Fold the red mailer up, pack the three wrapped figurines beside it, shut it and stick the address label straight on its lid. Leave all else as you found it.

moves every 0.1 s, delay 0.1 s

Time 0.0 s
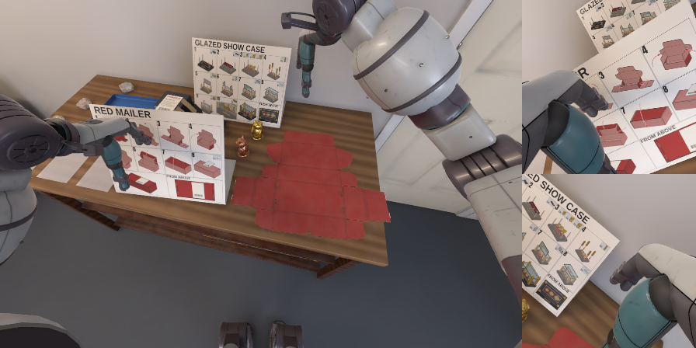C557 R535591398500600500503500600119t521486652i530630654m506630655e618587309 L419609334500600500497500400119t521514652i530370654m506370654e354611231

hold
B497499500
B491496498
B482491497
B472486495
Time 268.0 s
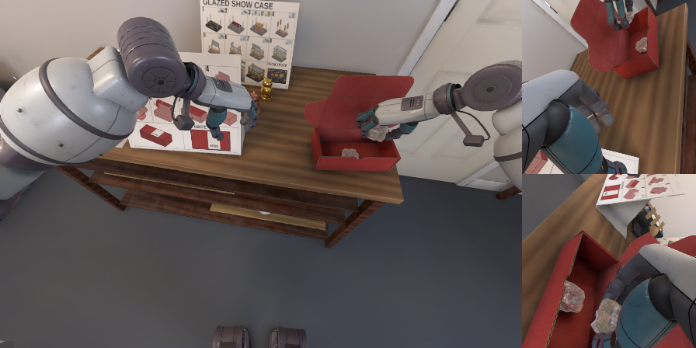C557 R589616361510594532405500531045t521523653i530586655m506592654e659589242 L484599352491598517413501451056t522480653i530404655m505403655e367586293

R502531506500505500500
R502530505501503499500
R501526504
R500522503
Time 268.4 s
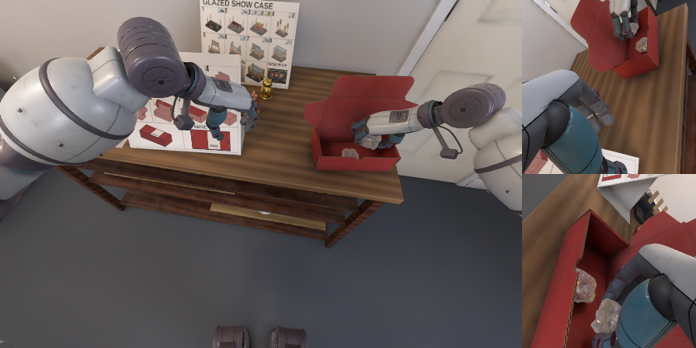C557 R590629364513594532407500537045t521523653i530586655m506592654e657594241 L484599352491598517413501451056t522480653i530404655m505403655e367586293

R500517502
R500512501
R500507500
R500504499
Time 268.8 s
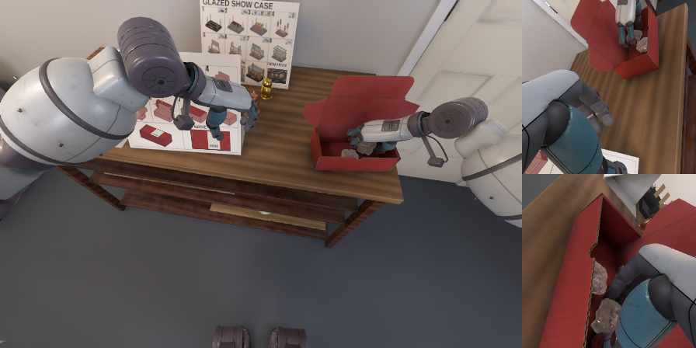C557 R590636365513594532407500537045t521523653i530586655m506592654e655596240 L484599352491598517413501451056t522480653i530404655m505403655e367586293

R500502500
hold
hold
hold
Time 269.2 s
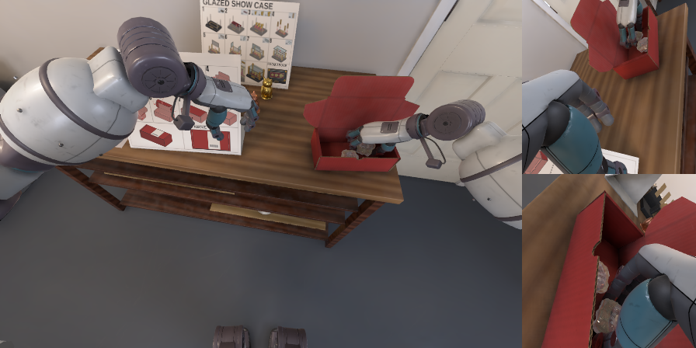C557 R590636365513594532407500537045t521523653i530586655m506592654e655597240 L484599352491598517413501451056t522480653i530404655m505403655e367586293

Rt501509499i500495499m500497499 L494500501t500504500i500496500m500497500
Rt500501500i500499500m500499500 L486500503499498500500t500507500i500493500m500493500
Rt500499500i500501500m500501500 L476500504499496500500t500510500i500490500m500490500
R500500500 L467500505500496500500t500511500i500489500m500489500
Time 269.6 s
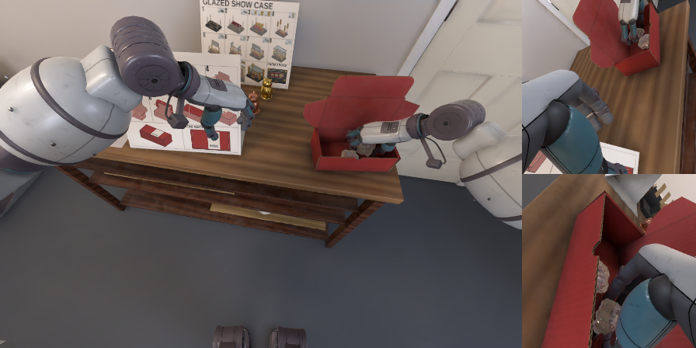C557 R590636365513594532407500537048t521521653i530586655m506593655e655597240 L478599353491598516415500448069t521486653i530397655m505397655e363584290

R500495500t500500499i500502500m500502500 L457500506500495499500t500512500i500489500m500489500
R499490499i500502500 L450500508500493499500t500509500i500492500m500492500
R499481498500500500500t500496500i500505500m500505500 L447500508500492500500
R500474496i500508500m500504500 L447500508500493500500
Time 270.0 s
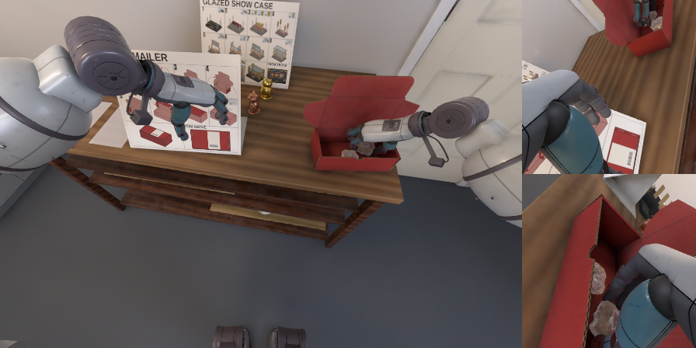C557 R590632364513594532407500537051t521521652i530589655m506595655e656595240 L458599356490598515420501440092t521498653i530386655m505386655e350577275

R500467492t500498501i500508500m500502500 L447500508499493500500
R498464487499500500500 L447500508499492500500e477473467
R496464478m500499500 L447500508500492500500e479471467
R493466470498501501500t500501500 L447500508500493500500e481472467
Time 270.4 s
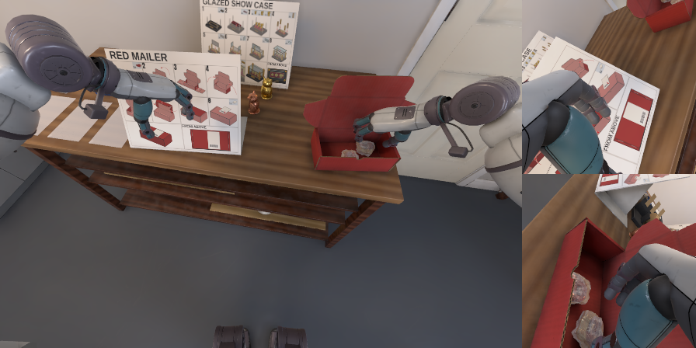C557 R589617358513594532407500537058t521518653i530597655m506597655e661587238 L435598360489599513427501432093t521499653i530386655m505386655e339565260

R491471463497501501500 L447500508500493501500e484472470
R490476458497501501500 L447500508500493501500
R489479456497501502500e516467473 L448500509500493500500
R487481456496501502500e514466475 L448500508499492500500
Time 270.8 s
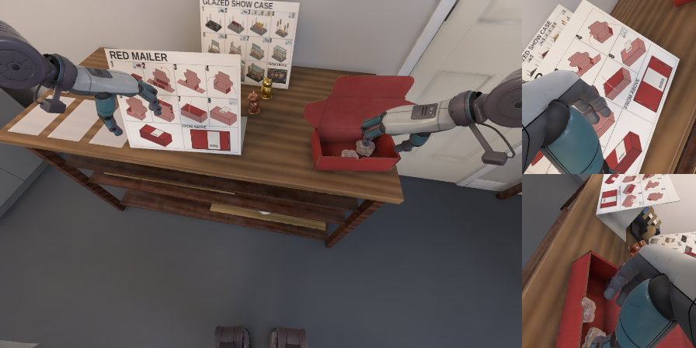C557 R585605341512595528408500539058t521519653i530597655m506597655e668573228 L411598363488599512434501425093t521499653i530386655m505386655e333553247

R488484460496501501500e512466478 L447500508499492500500
R491487467497501501500e509471480 L447501509500493500500
R494491476 L450501512500493501500
R496494485498500501500 L454501517500493501500
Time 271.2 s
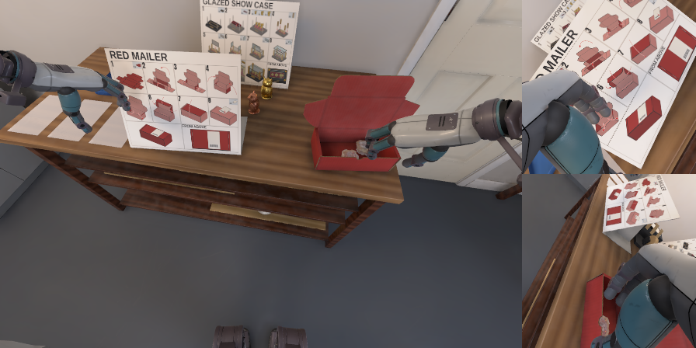C556 R581599326511596525408500540058t521519653i530597655m506597655e672562220 L389598368487599510443501418093t521499653i530386655m505386655e331545240

R498497493 L461502526500493500500
L467503534500493500500
L474504541500494501500
L479504547500494501500e514533538
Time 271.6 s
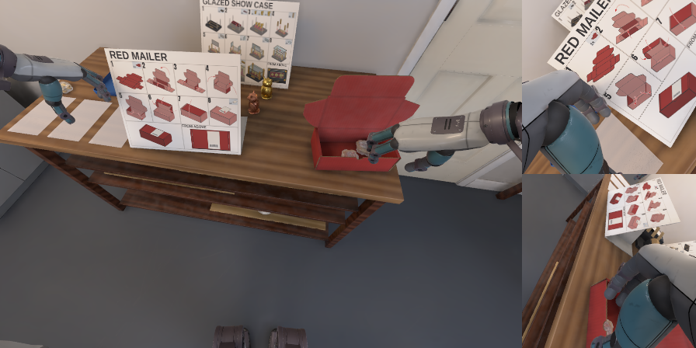C557 R580598324510597524408500540058t521519653i530597655m506597655e671562219 L373599381487599508452501413093t521499653i530386655m505386655e333553247

L482503550500494501500
L483502550500494501500
L486503545500495501500
L488503538501496502500
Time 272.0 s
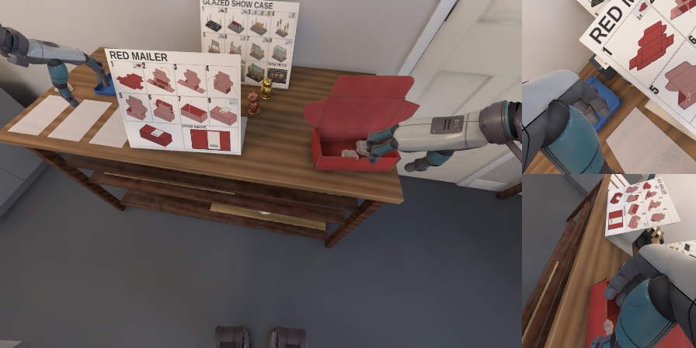C557 R580598324510597523408500540058t521519653i530597655m506597655e671562219 L365601401487599505459500409093t521499653i530386655m505386655e341565266

L492502527501496502500
L496500518
L499499509
hold
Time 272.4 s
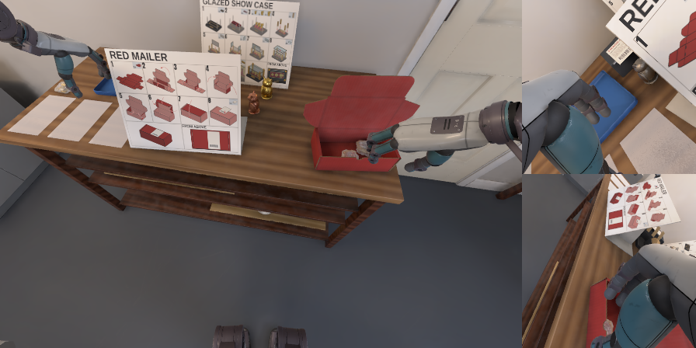C557 R580598324510597523408500540058t521519653i530597655m506597655e671562219 L363602410486599505462500407093t521499653i530386655m505386655e346568274

L500500500
hold
hold
B501502500
B503506500
